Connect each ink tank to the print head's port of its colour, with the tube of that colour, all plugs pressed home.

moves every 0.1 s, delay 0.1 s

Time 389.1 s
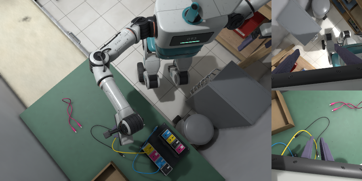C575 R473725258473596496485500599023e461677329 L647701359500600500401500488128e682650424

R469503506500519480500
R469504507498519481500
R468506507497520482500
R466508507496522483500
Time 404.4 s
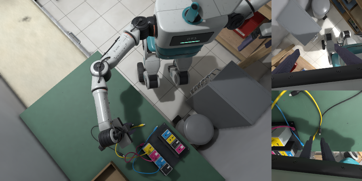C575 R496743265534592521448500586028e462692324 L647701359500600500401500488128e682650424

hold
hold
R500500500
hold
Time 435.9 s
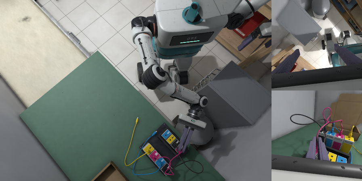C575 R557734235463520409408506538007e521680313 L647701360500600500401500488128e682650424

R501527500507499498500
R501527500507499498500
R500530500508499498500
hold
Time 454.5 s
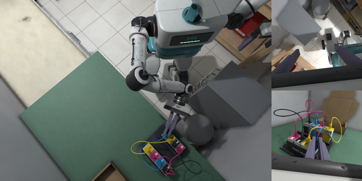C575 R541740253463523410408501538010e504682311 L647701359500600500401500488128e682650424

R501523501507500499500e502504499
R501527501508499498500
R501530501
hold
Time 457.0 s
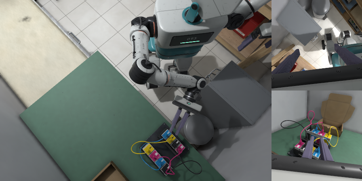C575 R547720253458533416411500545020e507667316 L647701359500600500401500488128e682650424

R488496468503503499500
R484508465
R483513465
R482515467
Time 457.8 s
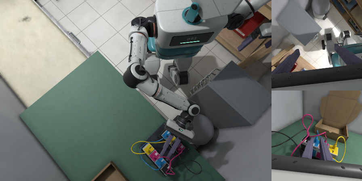C575 R534727226455535418412499548020e501676313 L647701359500600500401500488128e682650424

R497502495
hold
hold
hold
R500500500
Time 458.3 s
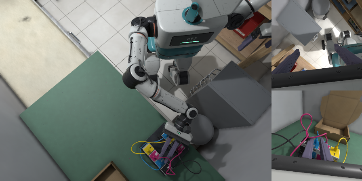C575 R533727225456535418412500547020e501676313 L647701359500600500401500488128e682650424

hold
R500501498
R496503492
R493506487
R492507486
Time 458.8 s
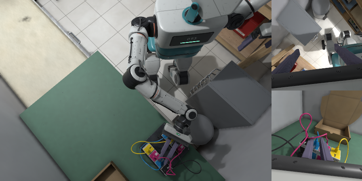C575 R532728222456535418412500547020e501677313 L647701359500600500401500488128e682650424

R494505489
R497502494
hold
hold
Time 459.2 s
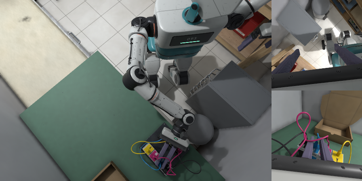C575 R530730218456535418412500547020e501679312 L647701359500600500401500488128e682650424

R500500500500500500480
R500500500
hold
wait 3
R500501500
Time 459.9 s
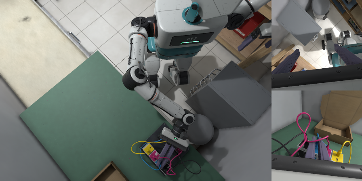C575 R530730218456535418412500547010e501679312 L647701359500600500401500488128e682650424

R500506501501500499500
R500511501503500498500
R500516501504500498500
R501521501505500498500
R501524501
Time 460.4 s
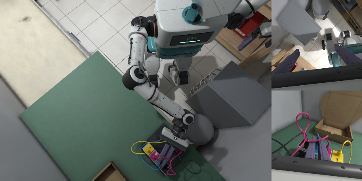C575 R530730218456536418412501548010e500680312 L647701360500600500401500488128e682650424

R501527501506500498500
hold
hold
R500520500506499499500
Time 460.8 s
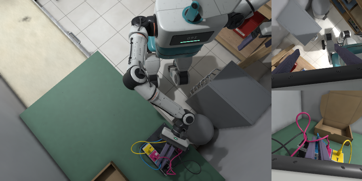C575 R530730219455535418412501548010e501681312 L647701360500600499401500488128e682650424

R500514500504499499500
R500508500502500500500
R500504500
R500503500501500500500
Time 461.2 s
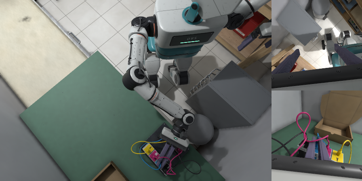C575 R530730219455535418412500548010e500680312 L647701359500600500401500488128e682650424

hold
hold
R500500500500500500500
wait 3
R500500500500500500510
hold
hold
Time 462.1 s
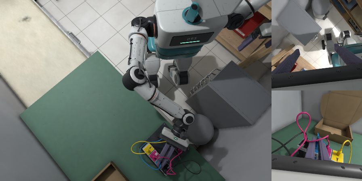C575 R530730219456535418412500548010e500680312 L647701359500600500401500488128e682650424

hold
hold
R503497506
R508493514
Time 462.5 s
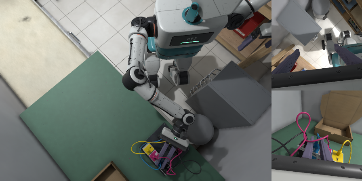C575 R530730219455535418412500548020e500680312 L647701359500600500401500488128e682650424

R513489523
R517487531
R518484536
R519483538
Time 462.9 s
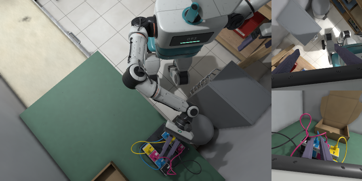C575 R536725230456535417412500547020e501674314 L647701359500600500401500488128e682650424

R514481539
R507477540e499480509
R498474538e492477512
R490473536501500500540e489470517
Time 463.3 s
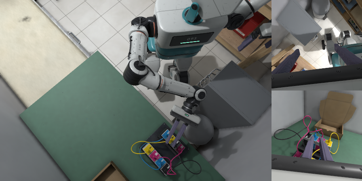C575 R541715248456535417412501547020e500666317 L647701359500600500401500488128e682650424

R485474533e489463523
R484475530500501500500e489466524
R487480523e492475521
R490486515e496480518
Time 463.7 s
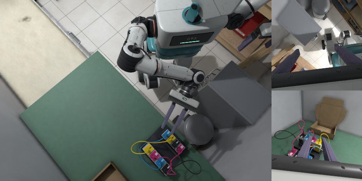C575 R535704262456535417412501547058e495652327 L647701359500600500401500488128e682650424

R494493508e499487512
R498498503
hold
hold
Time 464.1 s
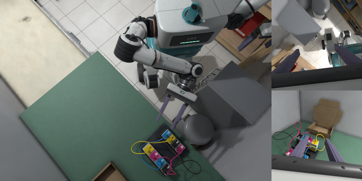C575 R533701265456535417412500547060e494649330 L647701359500600500401500488128e682650424

hold
hold
R500500500
hold
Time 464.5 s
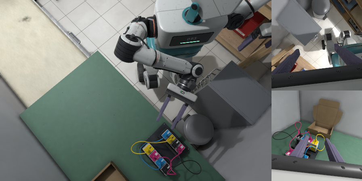C575 R534701265456535418412500547060e495649330 L647701359500600500401500488128e682650424

hold
hold
hold
hold
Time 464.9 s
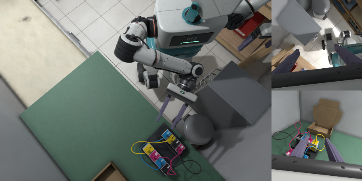C575 R534701265456535418412500547060e495649330 L647701359500600500401500488128e682650424

done
